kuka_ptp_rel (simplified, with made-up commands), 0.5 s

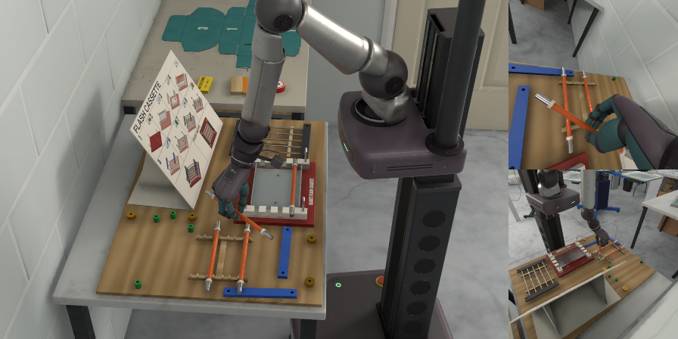R joints -16 51 -14 123 -55 -30 26, 426 76 110, -12 -11 -99, 76 63 -16, 7, tips 15 36 124, 24 57 125, 6 58 125, -10 42 56, -22 41 51. Torso joints 798. Base. Camera 482 1424 1345, -6 -77 -63, -100 9 -1

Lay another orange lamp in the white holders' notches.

PTP_REL {A1 4.08, A2 -1.89, A3 -0.85, A4 -2.71, A5 -29.71, A6 -1.50, A7 5.65}
GRIP(0.0)
